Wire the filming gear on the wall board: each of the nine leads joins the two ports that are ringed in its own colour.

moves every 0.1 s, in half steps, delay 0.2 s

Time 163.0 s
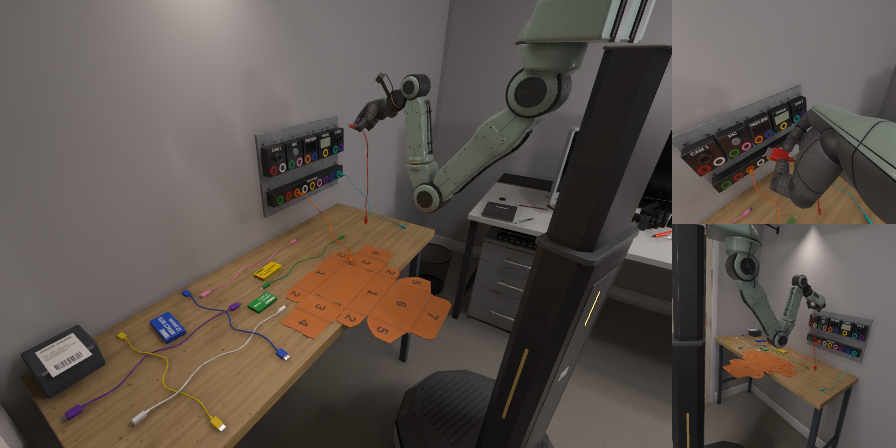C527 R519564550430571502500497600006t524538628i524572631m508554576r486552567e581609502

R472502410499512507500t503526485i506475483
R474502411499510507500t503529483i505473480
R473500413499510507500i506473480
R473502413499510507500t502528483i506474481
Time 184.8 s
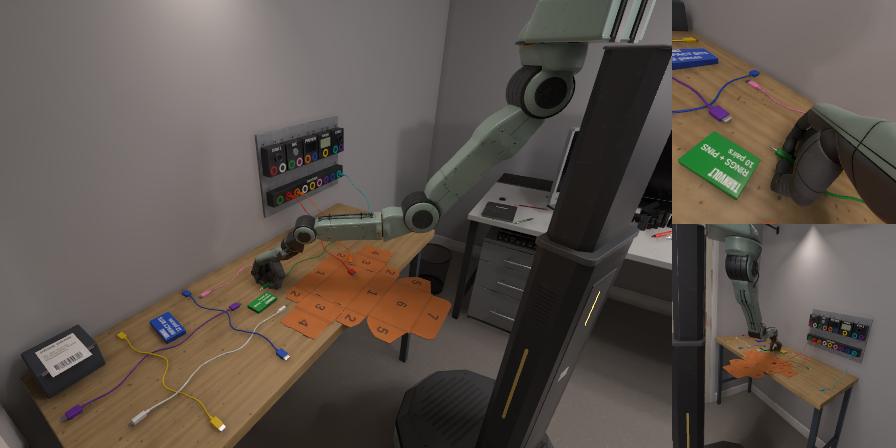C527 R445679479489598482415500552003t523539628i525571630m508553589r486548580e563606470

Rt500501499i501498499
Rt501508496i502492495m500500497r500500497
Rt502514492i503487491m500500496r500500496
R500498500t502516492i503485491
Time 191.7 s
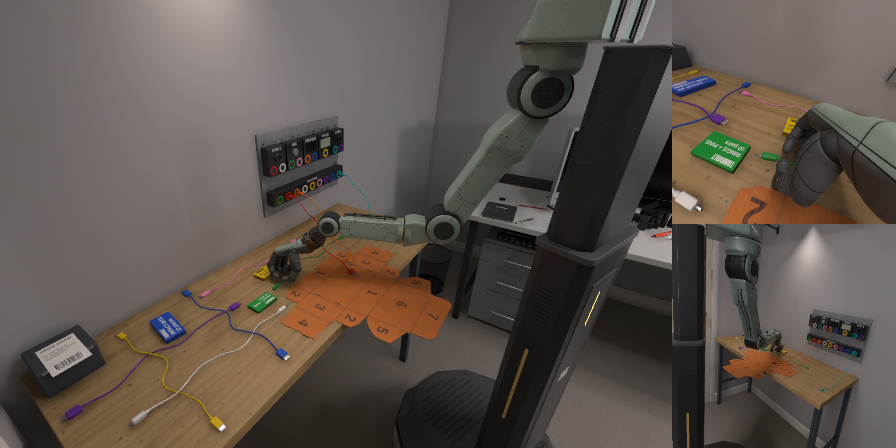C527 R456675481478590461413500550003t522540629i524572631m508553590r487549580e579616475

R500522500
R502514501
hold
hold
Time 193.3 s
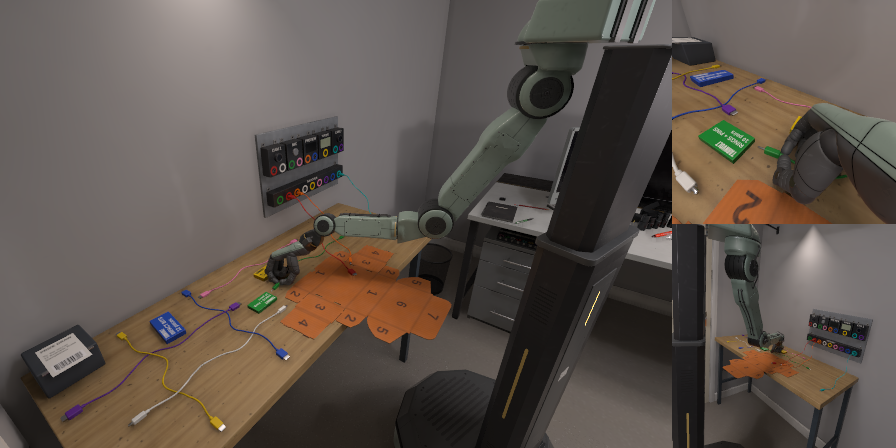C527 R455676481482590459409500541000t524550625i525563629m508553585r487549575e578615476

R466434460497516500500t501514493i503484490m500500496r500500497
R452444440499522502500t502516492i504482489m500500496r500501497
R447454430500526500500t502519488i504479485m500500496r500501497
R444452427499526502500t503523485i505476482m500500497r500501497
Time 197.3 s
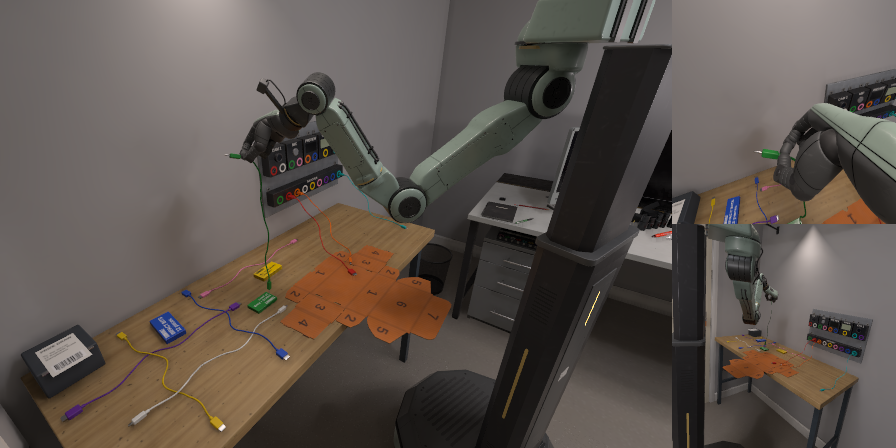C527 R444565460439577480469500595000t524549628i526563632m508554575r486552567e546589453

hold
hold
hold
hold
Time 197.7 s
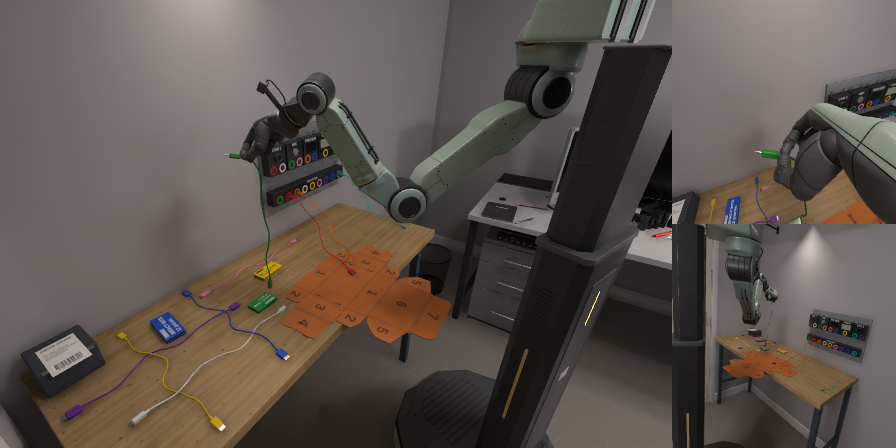C527 R444565460439577480469500595000t524549628i526563632m508554575r486552567e546589453

hold
hold
hold
hold
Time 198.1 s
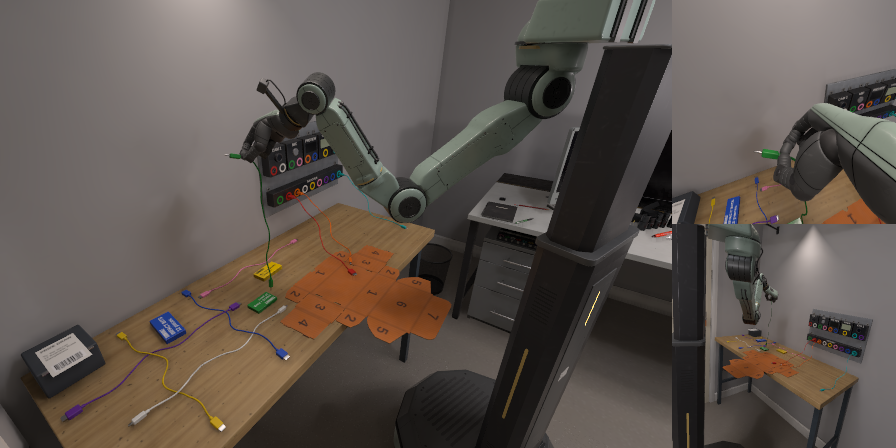C527 R444565460439577480469500595000t524549628i526563632m508554575r486552567e546589453

hold
hold
R523500504499510504500
R550500506498524509500
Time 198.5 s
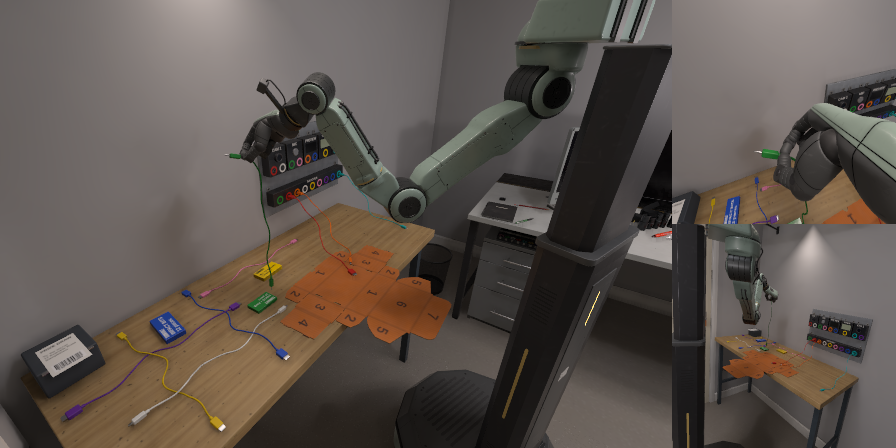C527 R444565460439577480469500595000t524549628i526563632m508554575r486552567e546589453

R576500507498534511500t501515491i503484489
R591500511498542514500t502518489i504481486
R599502511498546514500t502521486i504479483
R595504513499546513500t503523484i506476481
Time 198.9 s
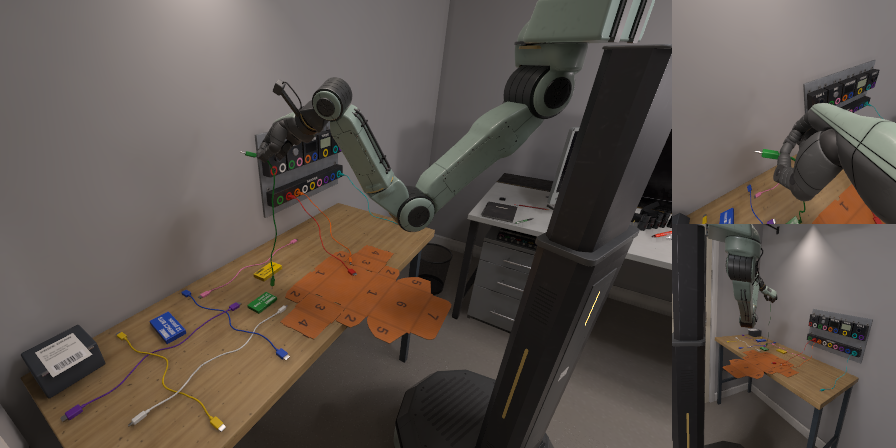C527 R459565463429571494492500600000t523549628i525563632m508554575r486552567e554597448

R571522516502536507500t504526482i507474479
R542542518502524501500t504528479i507472476
R520554520500512494500
R503556521499506492500t504526481i507473478
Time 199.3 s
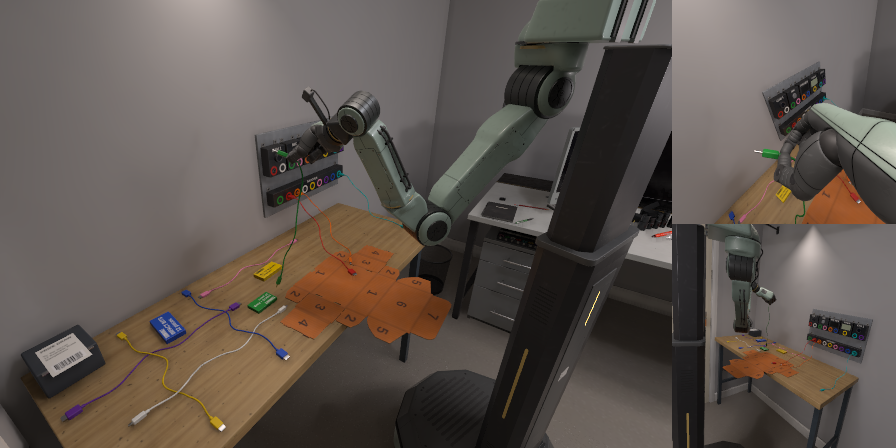C527 R474569467426566513518501598000t523550628i525563632m508554575r486552567e563604445

R496556529498504490500t503523484i506476481m500501499r500500499
R496556539498506490500t502519488i505479485m500501497r500501498
R492554552498510487500t502516491i504483488
R489552565496512486500t501513492i503485490m500500499
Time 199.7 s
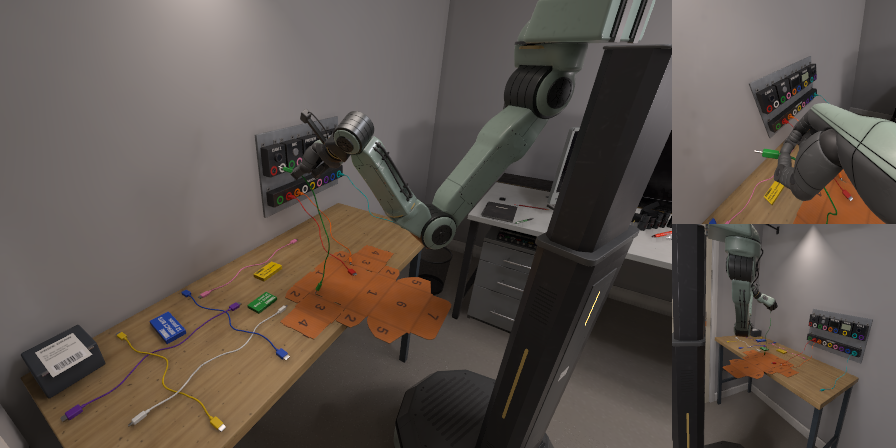C527 R474582474431571516522500597000t523550628i525563632m508555574r486553566e567607449

R488548572495514485500t502515491i504484489m500500502r500500501
R488548572495514485500t502518489i504481486
R488548572496514486500t503521486i505478483r500499501
R489548570495514488500t503523484i506476481
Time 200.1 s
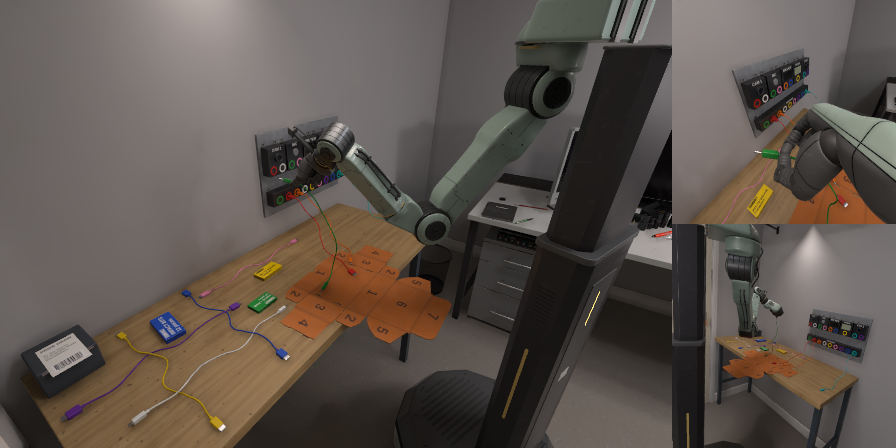C527 R472594489441578520532501595000t523550628i525563632m508555574r486553566e564607457

R491546572495516488500t504526481i507474478
R491548572495516488500t504528479i507472476m500499501
R492550573495516490500r500500501
R495550573497516492500
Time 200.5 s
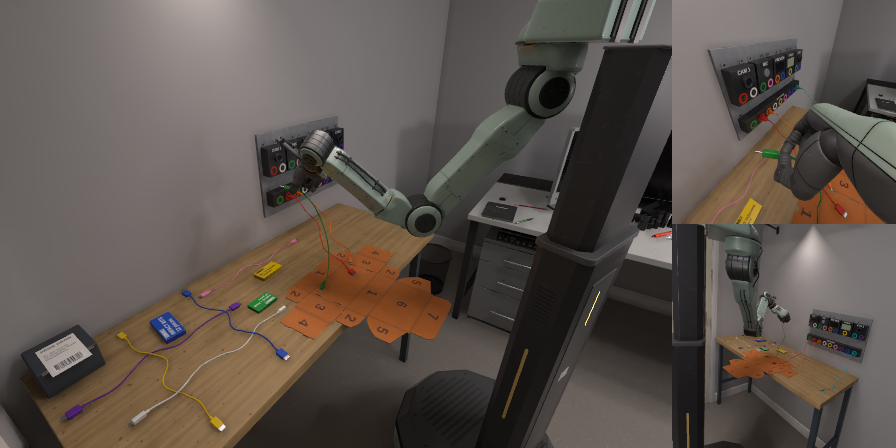C527 R470605505452585523543500590000t523550628i525563632m508554575r486552567e561604464

R498548570497516495500
R501550569498516496500
R501550569498516496500
R501550569497516497500
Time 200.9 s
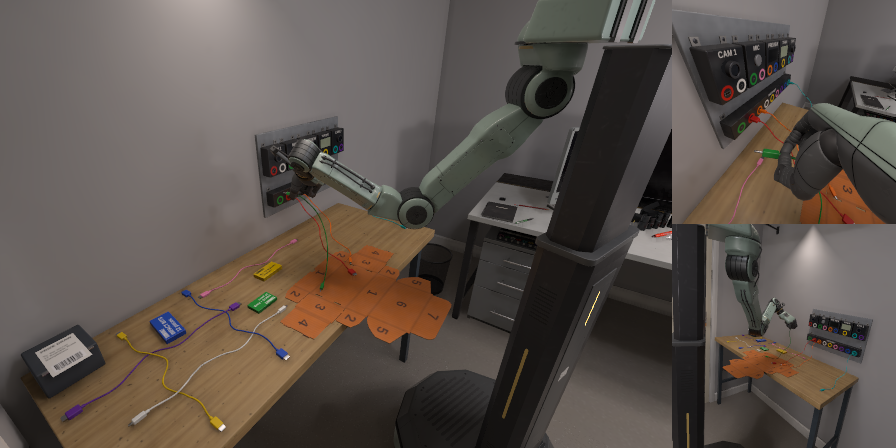C527 R469617521459588526554500584000t523550628i525563632m508554576r486552568e558602471

R502550571498516499500
R501550569498516499500
R492544564498514499500
R480536557498510499500
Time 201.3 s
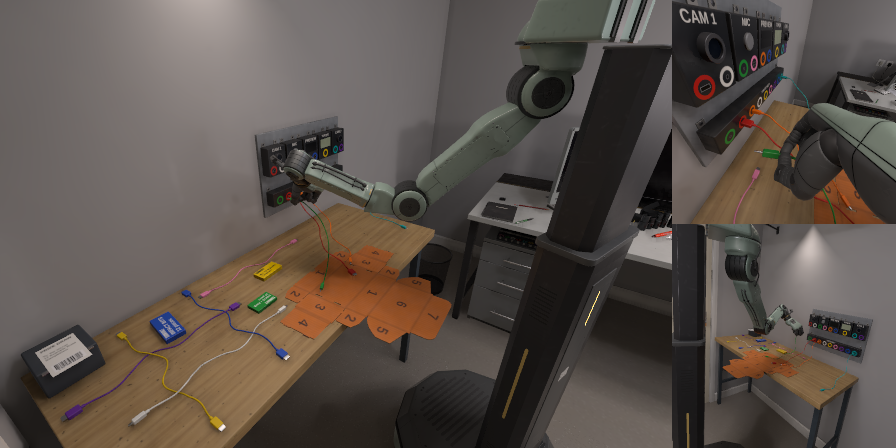C527 R470628537465589529564501577000t523550628i525563632m508554576r486552568e555599478

R469524545
R468512531
R480504514
R493498502
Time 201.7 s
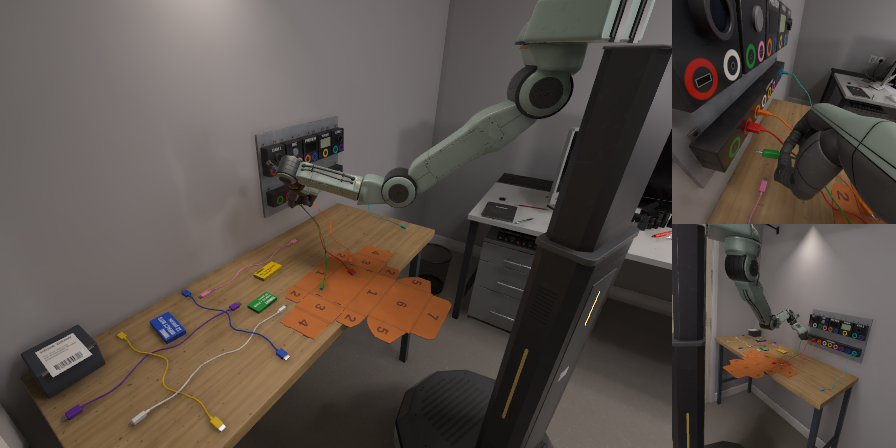C527 R464634548467589530568500573000t523550628i525563632m508554576r486552568e548590484

Rt504526481i507473478
Rt503523484i506476481m500501498r500501498
Rt502519487i505479484m500501497r500501497
R499500502t502515491i504483488
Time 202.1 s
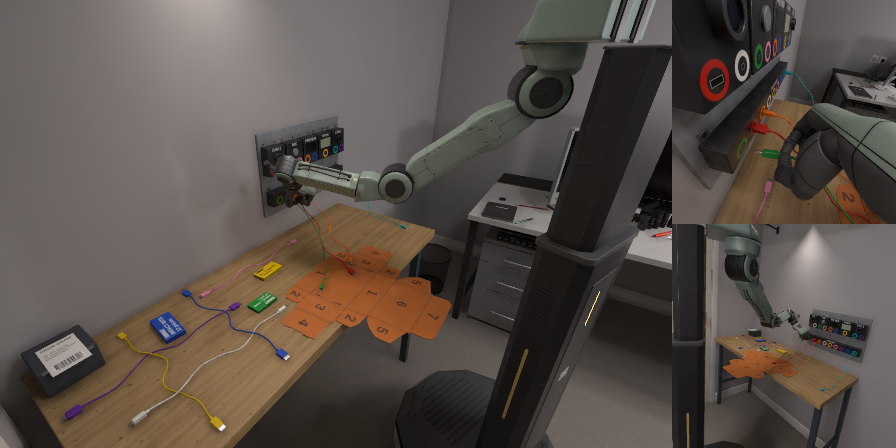C527 R463634548466589530568501574000t523550628i525563632m508554575r486552567e548589484

R493502508t501513492i503485490m500500499r500500499
R488504514m500500501r500500501
R487504515m500500502
R487500512r500500502
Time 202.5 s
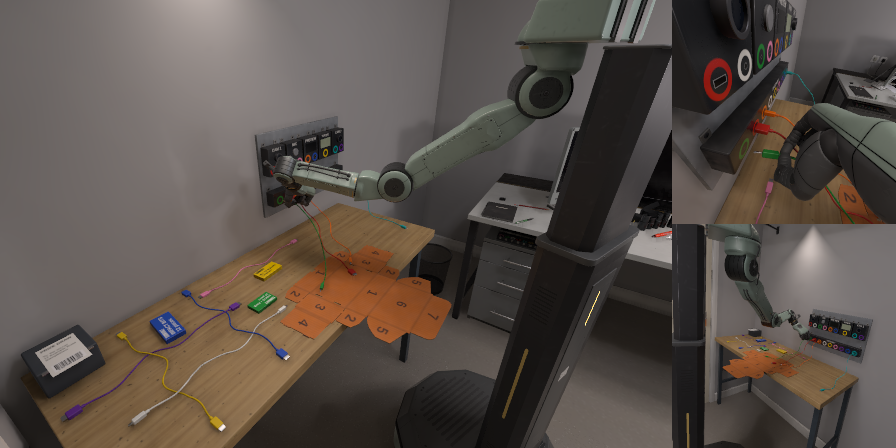C527 R462635549466589530568501574000t524549629i525563632m508555573r486552565e546587485

R488498511
R488498508
R490500499m500499501
R488498495
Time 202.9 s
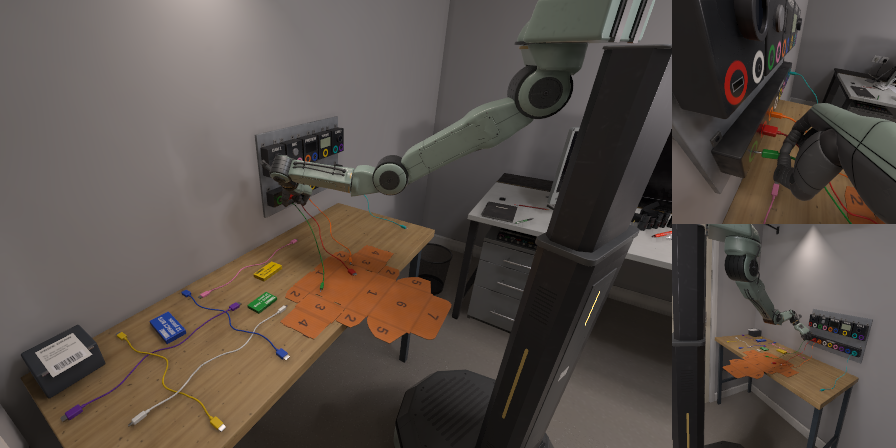C527 R459635552467589530568501574000t524549629i526563632m508555575r486552567e543583487

R487498499t501516490i503482487
R486498504t502519487i504479484
R485496508t503522485i505477482
R486498509t504524483i506475480
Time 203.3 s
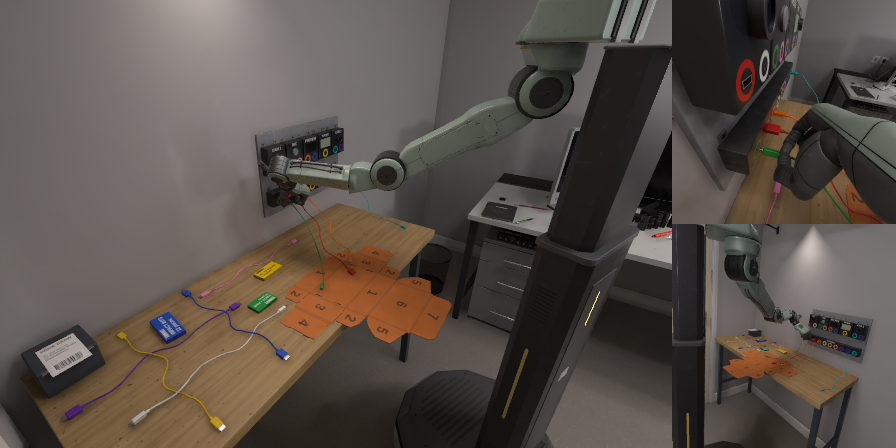C527 R457635551466589530568501574000t524550628i525563632m508554576r486552567e541579487

R484498512t504527480i507473477
R480498514t504528479i507472476
R477498517
R477498517
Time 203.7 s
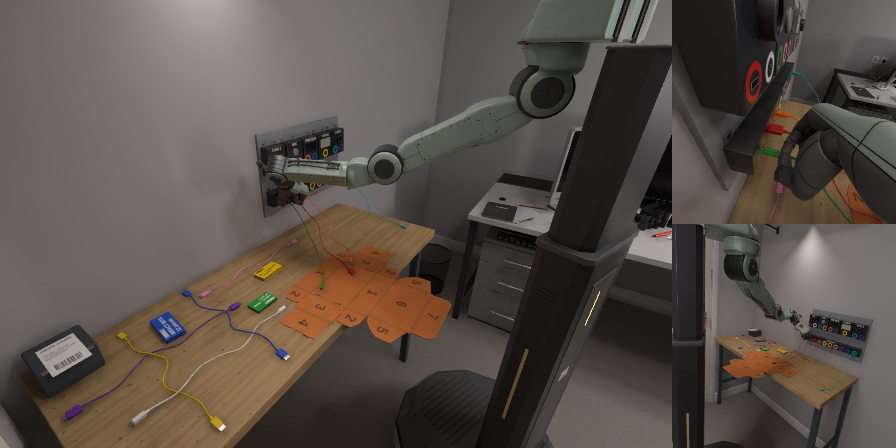C527 R456635552467589530568500573000t523550628i525563632m508554576r486552567e538575488

R478498516
hold
hold
R489500506t504526480i507472477
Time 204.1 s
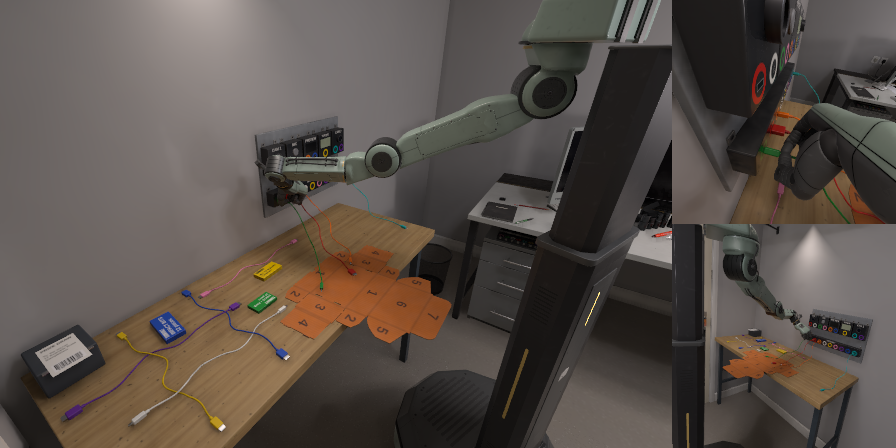C527 R455635552467589530568500573000t523551628i525564631m508554576r486552567e536571489

R500500497500500500500t503517488i505481485m500500502r500498503
R503500497t500498498i501500495m500499509r500499506
R504498495498500499500t499483502i498515499m500500509r500497510
R511484491500498500500t499480504i498518500m500499510r500499507
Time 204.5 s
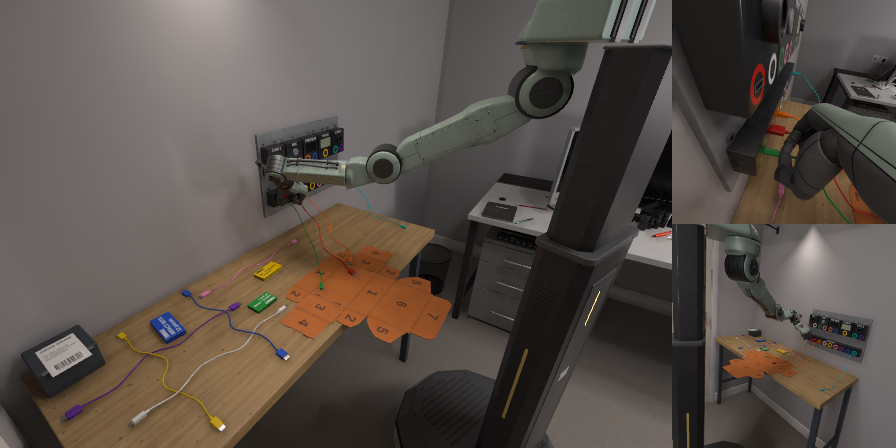C527 R455635552467589531569500573000t523550627i525565631m508553578r486551570e539576488

R522472484500496500500t499482503i498517501m500500506r500499506
R527474481498490499500t499493500i499506501m500499504r500499503
R527484481498484499500t500499498m500500502
R530490481498482499500i500498500
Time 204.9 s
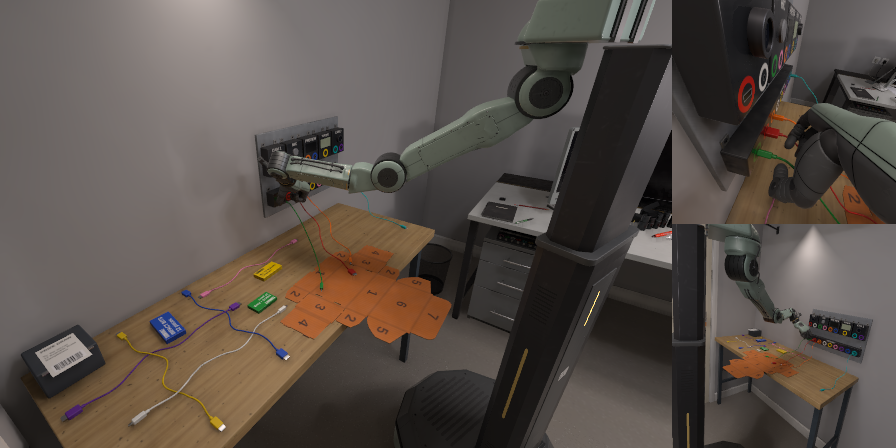C527 R459630549466590528565501576018t522530630i523583630m508552588r486549579e545585486

R531490479500480497500
R530490478500480497500t500501500
R534488474498478499500
R542486470498472499500
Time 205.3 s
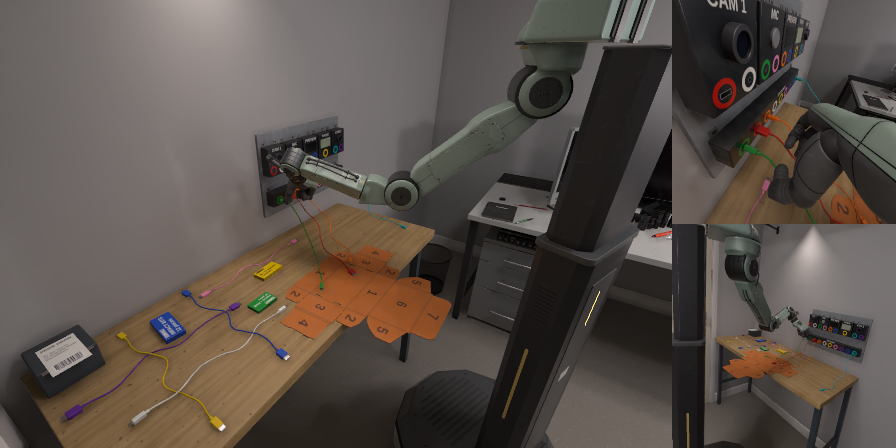C527 R465628544463590523553500584017t522531628i523581630m508552589r486548579e555597483

R546486468500468497500
R547488467500466497500
R553494464498460496500
R557502459498452493500
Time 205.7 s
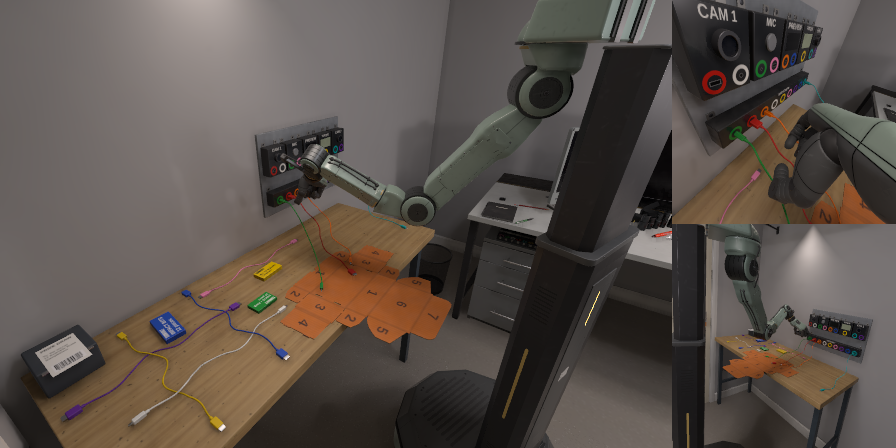C527 R475625537461591513532500595016t522532629i523581630m508552589r486548579e568609480

R555516458498448493500
R548530460499444492500
R545536460501442493500
R544538461501444493500
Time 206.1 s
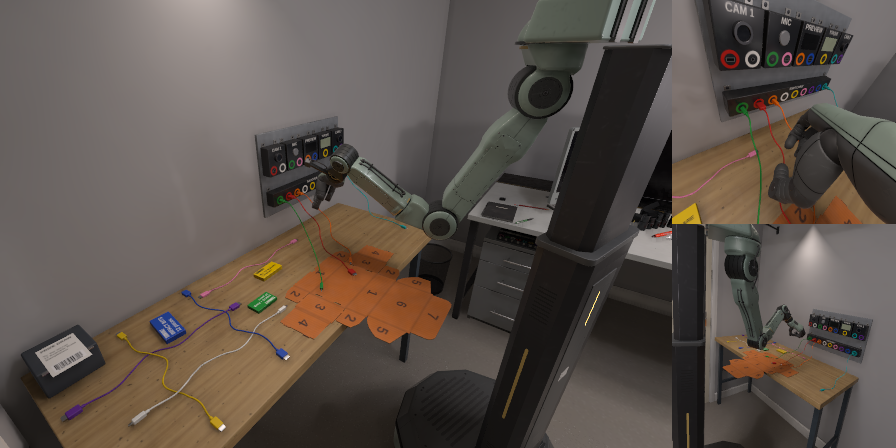C527 R487628527464593497493500600016t522532629i523581630m508552589r486548579e586619477

R543540463501444493500
R541540464501444493500
R537544466504444493500
R533546468504444495500
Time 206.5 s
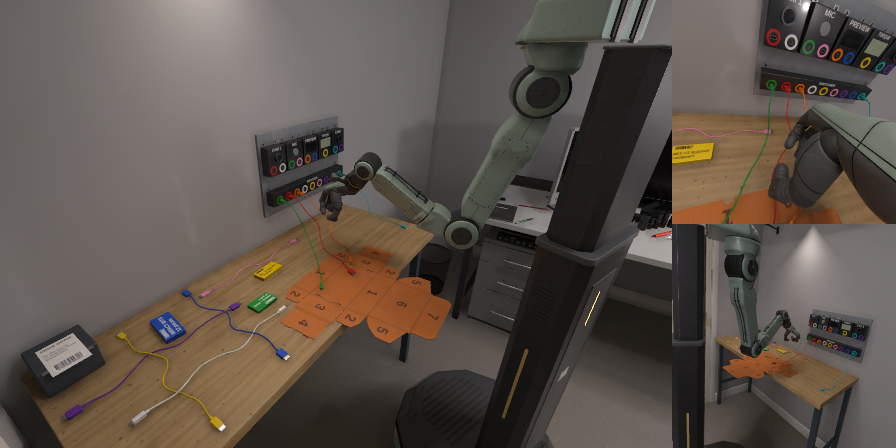C527 R497637518473595485451500587016t522532629i523581630m508552589r486548579e602624474

R532550469504442495500
R529552472504442495500
R526554473504444495500
R525556474504444495500
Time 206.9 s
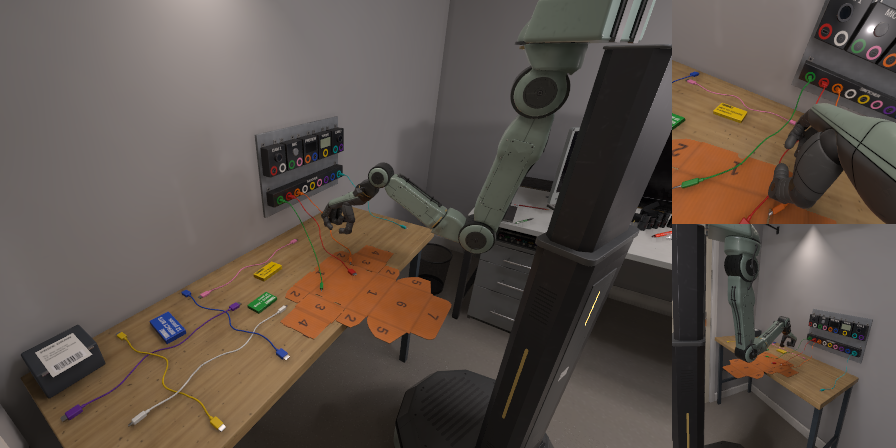C527 R505647511485597479418500558016t522532629i523581630m508552589r486548579e611626472

R522554474504444498500
R522552474503444500500
R517544483503450500500
R508534491500458500500
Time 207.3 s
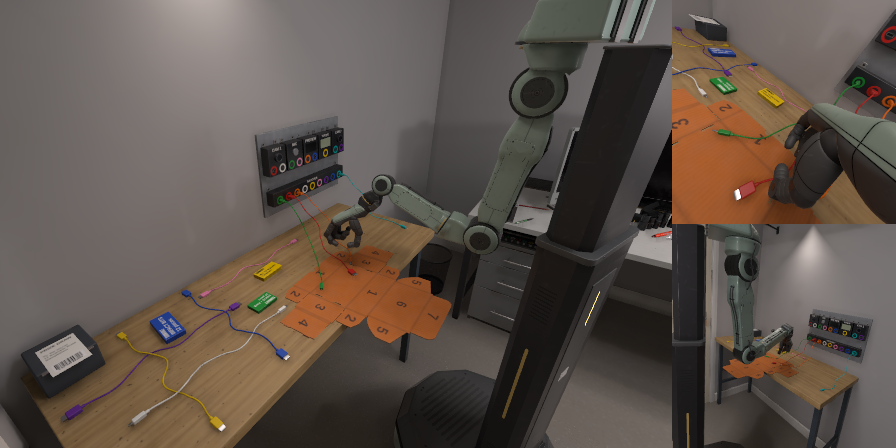C527 R511660505496598478402500518016t522532629i523581630m508552589r486548579e614626472

R503526497498462499500
R498522499497464500500
R497522500497464500500
R499520502498464499500
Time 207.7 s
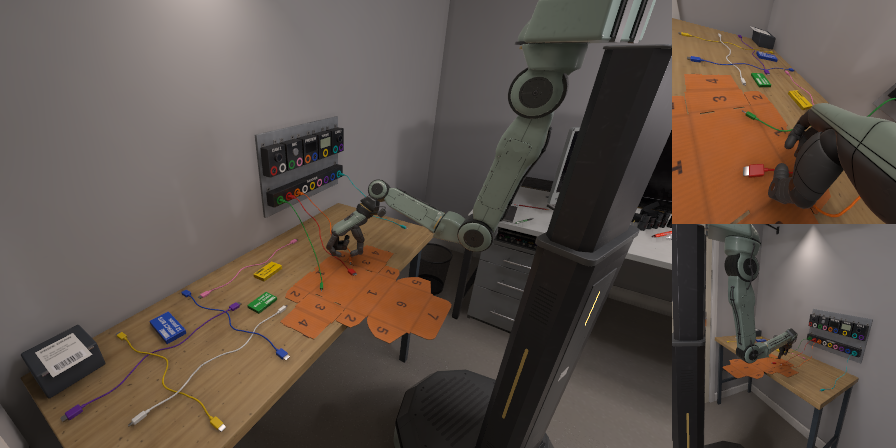C527 R512666503503597478401500487016t522532629i523581630m508552589r486548579e609625476

R500518500498468499500
R500516500498474499500
R500508500498486499500
R500502500
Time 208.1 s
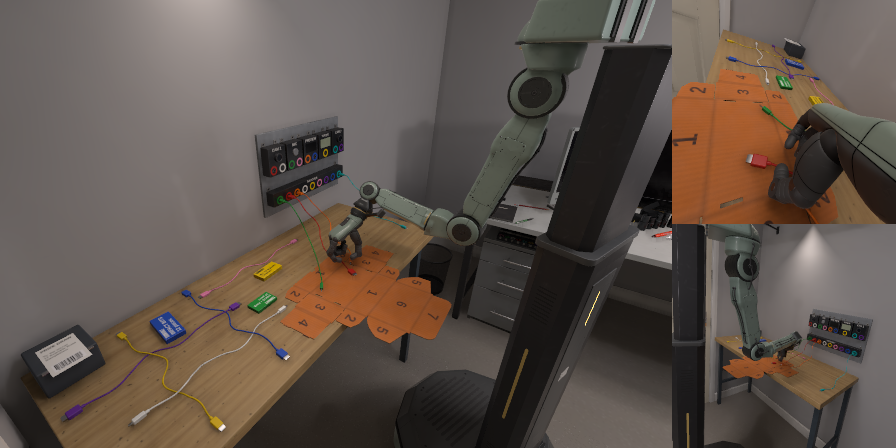C527 R512671503509597478407500463016t522532629i523581630m508552589r486548579e602623481

hold
hold
R507508485500488500500
R516516472500476500500
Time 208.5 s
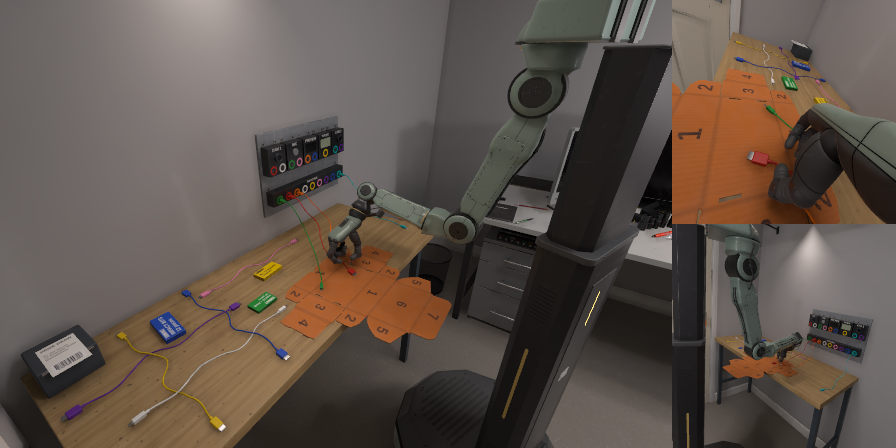C527 R512671503510597478408501462016t522532629i523581630m508552589r486548579e602623482

R518524470500476500500
R515528476500482500500
R509528487500490500500
R503526497
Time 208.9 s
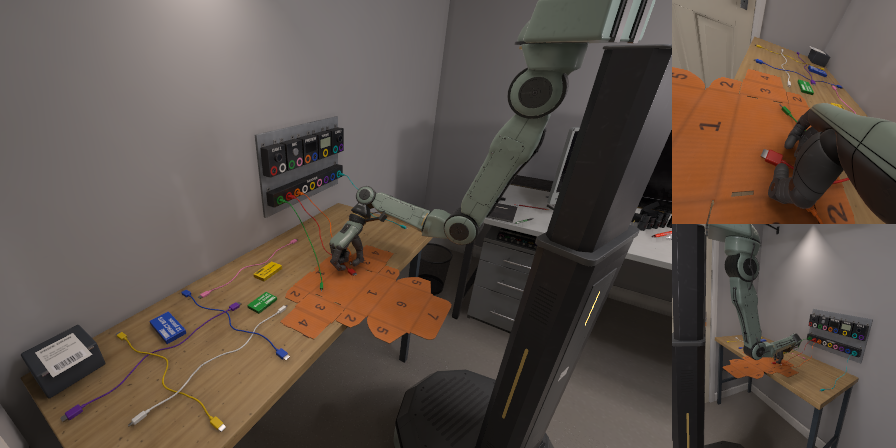C527 R516676498513597480415501447016t522532629i523581630m508552589r486548579e602623481

R499516502
hold
Rt499501500i500499500
R500508500498500499500t499504499i500496499m500500497r500500498
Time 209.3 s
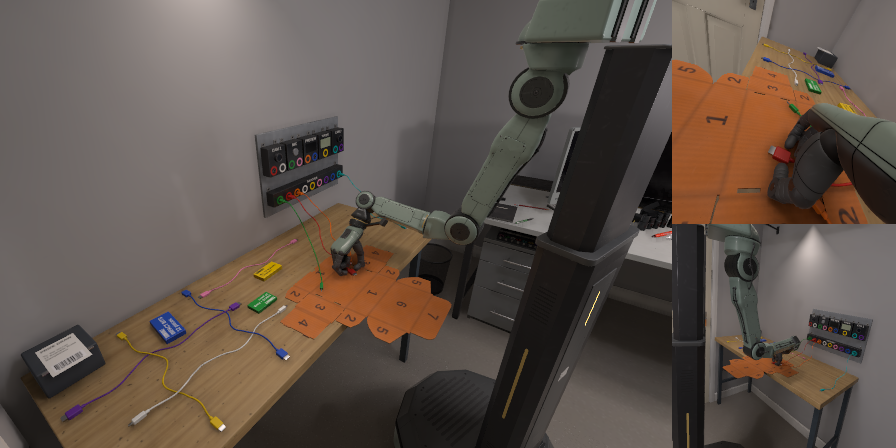C527 R516678497513597480416500446016t523532628i523581630m508552589r486548579e602623481

Rt500506499i501494499m500500496r500500496
Rt500509498i501492498
Rt501517495i503485494m500500496r500500496
R500506500t502526489i504478488m500500496r500500497
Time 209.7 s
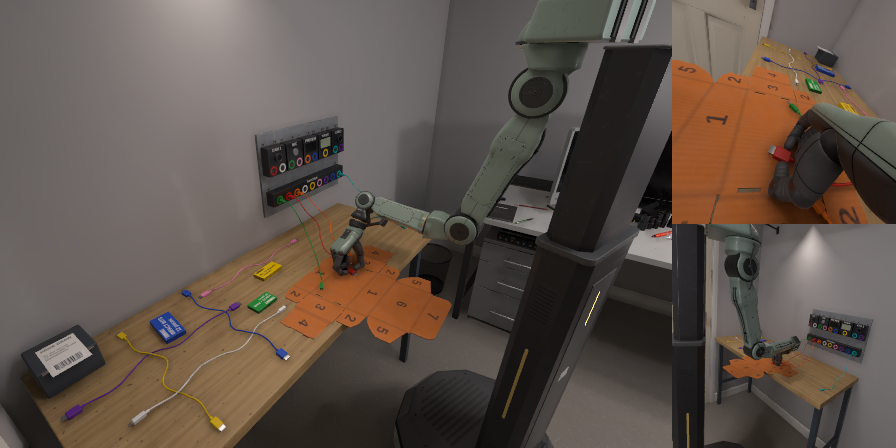C527 R516679497514597480416501446008t523536626i524575628m508552586r486548576e602623481

Rt503526488i505477487m500500496r500501497
Rt503526486i504475485m500500496r500501497
Rt503526485i504474484m500500496r500501497
Rr500501497
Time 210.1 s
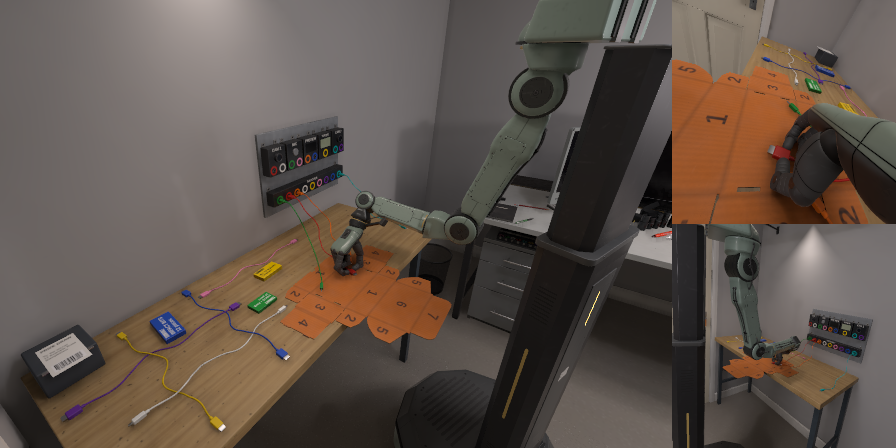C527 R516678497513597480416500446004t523540627i524575629m508552581r486549572e602623481

Rm500501497r500501497
hold
Rm500501498r500501498
R500506500500502500500
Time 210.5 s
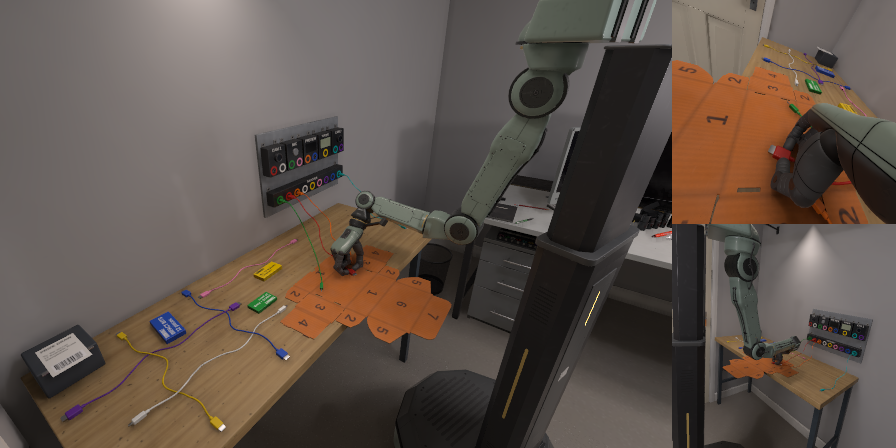C527 R516678497513597480416500446005t523540627i524574629m508553577r486550569e602623481

R497498503500514500500
R495490509500526500500
R494478513500534500500
R495470512500538500500t502523486i505476484r500501500
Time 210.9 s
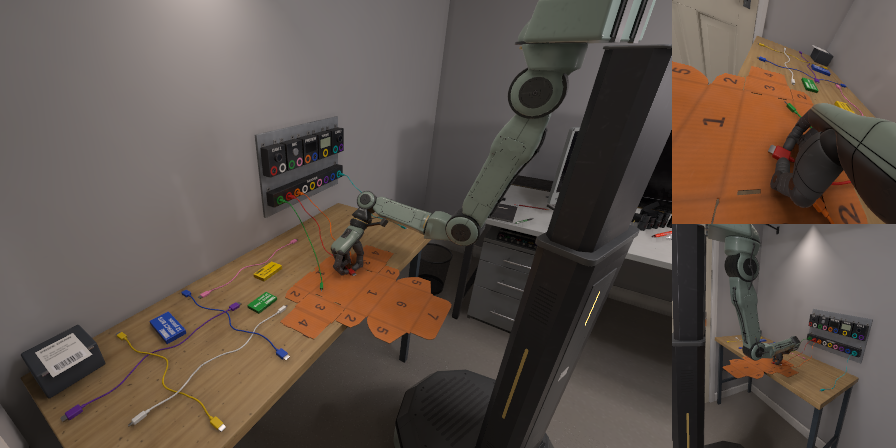C527 R515677498511597479411500454005t524540628i524574630m508554576r486551567e604624479

R491462513500542500500t503526484i506474482
R487458518498548499500
R479448521498554499500t503529483i506471481
R475442523498558499500
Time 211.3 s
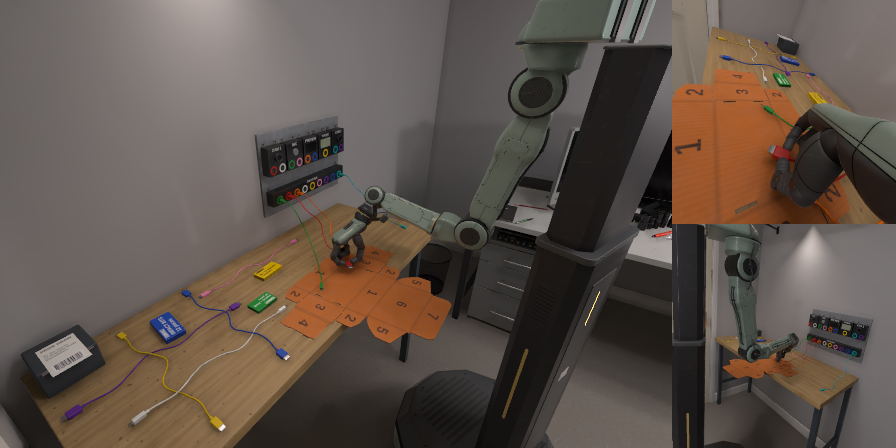C527 R513669501504597476401500485004t524540628i524574630m508554576r486552567e609625476

R473438525499558502500
R475438523499558502500
R476438522497558500500
R475438523497558503500
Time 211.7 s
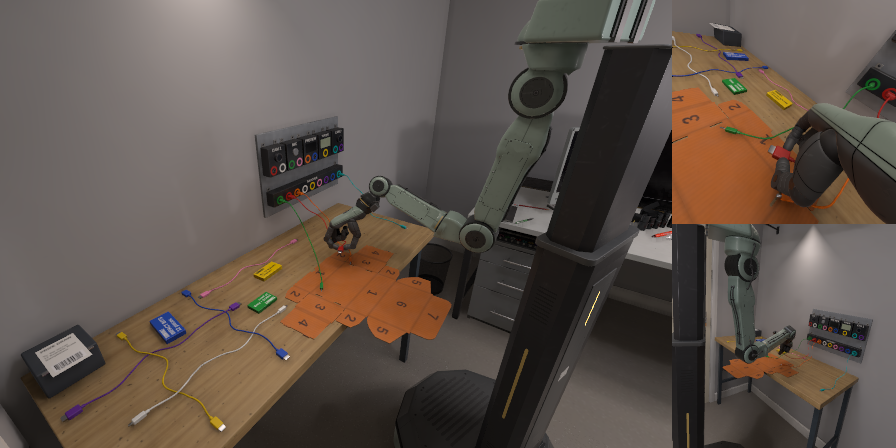C527 R507656507493597475404501530004t523541628i524574631m508554576r486552567e611626473

R473440525497560503500
R471438525499560502500
R468438525497558503500
R466440526497558503500
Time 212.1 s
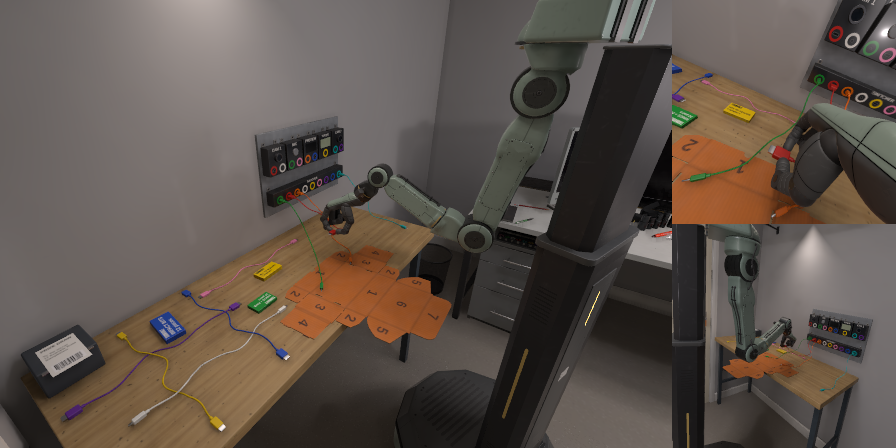C527 R500642512480596479427500569004t523541628i524574631m508554576r486552567e607625473

R462438528496558505500
R461438530498558506500
R460440531498558506500
R458440530498558506500
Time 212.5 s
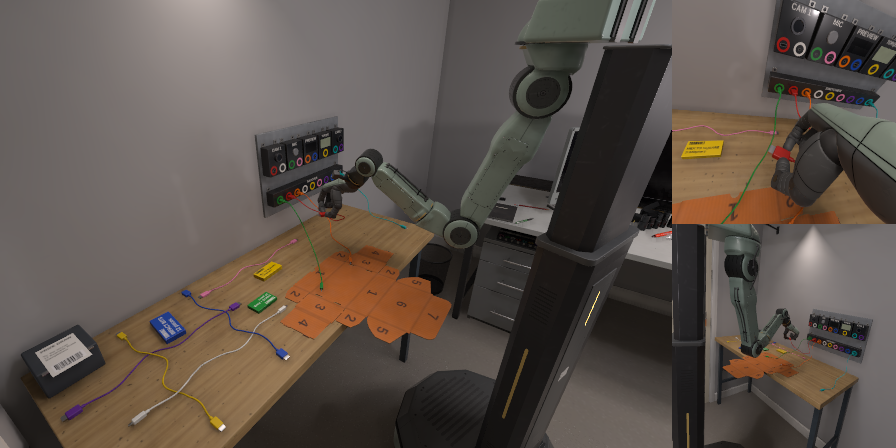C527 R492628519469594488465500594004t523541628i524574631m508554576r486552567e593621476

R457440531499558507500
R457440531502558507500
R457438531502558507500
R456442533502558507500
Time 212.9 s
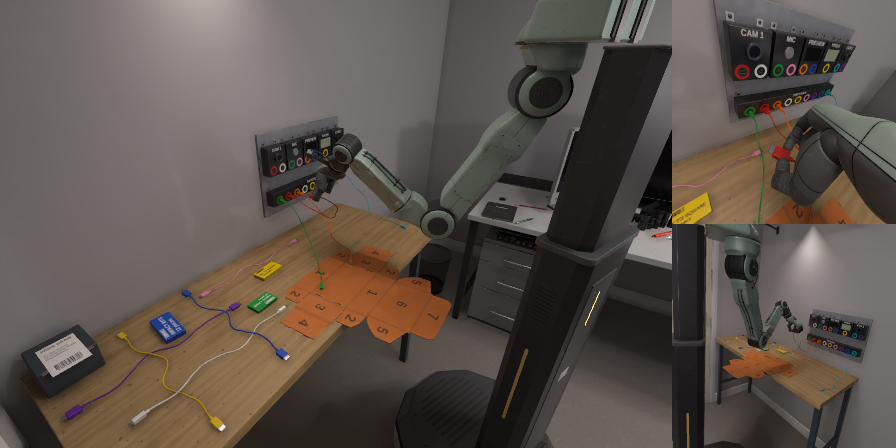C527 R482614527461592503509500600004t523541628i524574631m508554576r486552567e574613477

R450456536502552504500
R446468538502546504500
R447484539502536501500
R449498538502528501500
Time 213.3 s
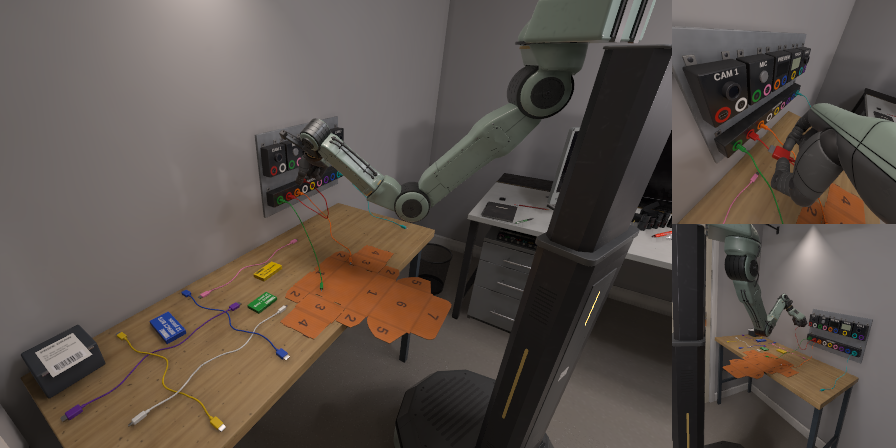C527 R471604535462590520548501588004t523541628i524574631m508554576r486552567e555598480

R454504534502522501500
R461504530500516500500
R476504519500508500500
R492502506
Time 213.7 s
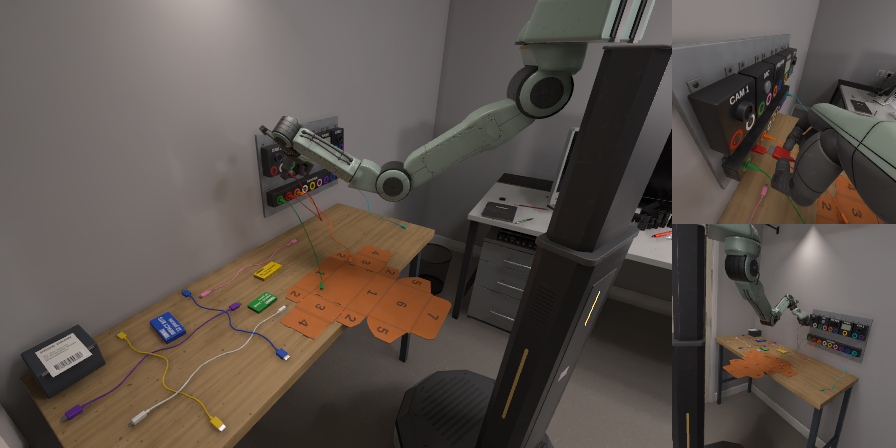C527 R461604543466590527563500578004t523541628i524574631m508554576r486552567e543584483

R500500500t503527483
R501498498499500502500t502524486i506474483m500501498r500500499
Rt502520489i505478486m500501497r500501497
Rt501516492i504481489
